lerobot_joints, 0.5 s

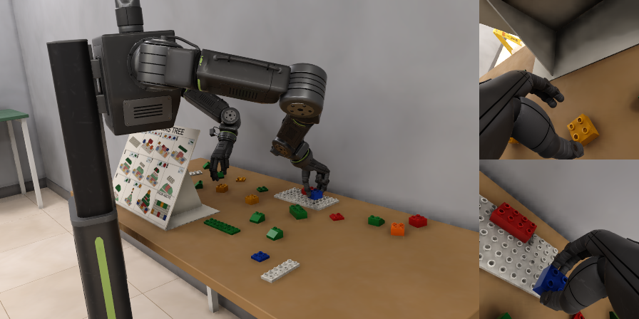R joints 77 30 -118 99 26 -53 94, 514 -81 55, 0 -1 -100, 99 16 0, 26, tips 12 17 105, 19 56 106, 6 56 105, -8 35 48, -18 35 43. L joints 72 61 -110 103 112 -63 -109, 331 243 61, 0 0 -100, 73 68 0, 56, tips 13 -5 105, 20 -73 106, 5 -74 105, -8 -33 55, -18 -33 50. Torso joints 767. Base. Camera -147 -1202 506, 35 90 -25, 92 -38 -8
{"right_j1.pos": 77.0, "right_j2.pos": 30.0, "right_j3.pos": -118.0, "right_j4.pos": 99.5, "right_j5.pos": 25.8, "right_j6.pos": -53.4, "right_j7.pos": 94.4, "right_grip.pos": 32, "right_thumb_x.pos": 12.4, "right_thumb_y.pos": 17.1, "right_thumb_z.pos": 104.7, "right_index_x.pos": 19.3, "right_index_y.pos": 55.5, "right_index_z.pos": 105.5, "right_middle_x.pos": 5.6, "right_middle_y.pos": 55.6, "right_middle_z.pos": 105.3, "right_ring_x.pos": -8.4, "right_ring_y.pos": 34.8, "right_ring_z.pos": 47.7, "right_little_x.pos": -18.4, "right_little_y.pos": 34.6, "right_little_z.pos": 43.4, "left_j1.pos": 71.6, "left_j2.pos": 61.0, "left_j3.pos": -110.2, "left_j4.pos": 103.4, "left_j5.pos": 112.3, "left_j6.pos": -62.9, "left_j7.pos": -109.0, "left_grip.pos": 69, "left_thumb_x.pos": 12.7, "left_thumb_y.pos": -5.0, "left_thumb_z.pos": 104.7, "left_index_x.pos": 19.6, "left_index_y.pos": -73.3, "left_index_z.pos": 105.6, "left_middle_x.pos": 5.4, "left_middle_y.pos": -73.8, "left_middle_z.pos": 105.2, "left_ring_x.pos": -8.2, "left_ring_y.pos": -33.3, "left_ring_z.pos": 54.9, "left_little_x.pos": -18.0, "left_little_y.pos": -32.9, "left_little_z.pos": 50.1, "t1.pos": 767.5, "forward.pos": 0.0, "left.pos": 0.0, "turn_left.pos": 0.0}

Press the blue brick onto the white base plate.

{"right_j1.pos": 72.3, "right_j2.pos": 9.2, "right_j3.pos": -115.9, "right_j4.pos": 91.0, "right_j5.pos": 26.8, "right_j6.pos": -59.2, "right_j7.pos": 95.4, "right_grip.pos": 14, "right_thumb_x.pos": 15.5, "right_thumb_y.pos": 44.5, "right_thumb_z.pos": 95.6, "right_index_x.pos": 17.6, "right_index_y.pos": 40.8, "right_index_z.pos": 100.6, "right_middle_x.pos": 4.2, "right_middle_y.pos": 42.8, "right_middle_z.pos": 99.3, "right_ring_x.pos": -8.4, "right_ring_y.pos": 34.9, "right_ring_z.pos": 47.5, "right_little_x.pos": -18.1, "right_little_y.pos": 34.6, "right_little_z.pos": 43.4, "left_j1.pos": 71.6, "left_j2.pos": 61.0, "left_j3.pos": -110.2, "left_j4.pos": 103.4, "left_j5.pos": 112.3, "left_j6.pos": -62.9, "left_j7.pos": -109.0, "left_grip.pos": 70, "left_thumb_x.pos": 12.9, "left_thumb_y.pos": -4.6, "left_thumb_z.pos": 104.7, "left_index_x.pos": 19.5, "left_index_y.pos": -72.7, "left_index_z.pos": 105.5, "left_middle_x.pos": 5.4, "left_middle_y.pos": -74.0, "left_middle_z.pos": 105.2, "left_ring_x.pos": -8.2, "left_ring_y.pos": -33.3, "left_ring_z.pos": 54.1, "left_little_x.pos": -17.8, "left_little_y.pos": -32.7, "left_little_z.pos": 50.7, "t1.pos": 767.7, "forward.pos": 0.1, "left.pos": 0.0, "turn_left.pos": 0.0}
